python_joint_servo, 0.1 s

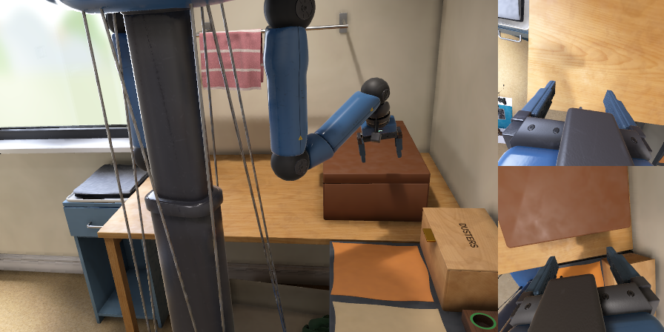R joints 37 -8 128 8 -102 -48, 373 -399 1019, 32 -7 -95, 21 -97 14, 94. L joints 32 -14 128 5 -102 -19, 341 358 982, 20 4 -98, 20 -98 1, 94. Torso joints 804. Base. Camera -895 -507 1516, 85 37 -38, 37 -93 -8
right.servo_j([0.646, -0.146, 2.237, 0.138, -1.784, -0.833])
right.gripper.move(0.094)
left.servo_j([0.558, -0.244, 2.227, 0.079, -1.788, -0.327])
left.gripper.move(0.094)
torso.move(0.804)
base.move(0.000, 0.000, 0.000)

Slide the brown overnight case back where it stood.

right.servo_j([0.655, -0.143, 2.269, 0.147, -1.791, -0.846])
left.servo_j([0.556, -0.244, 2.226, 0.078, -1.787, -0.325])
base.move(0.000, 0.000, 0.001)
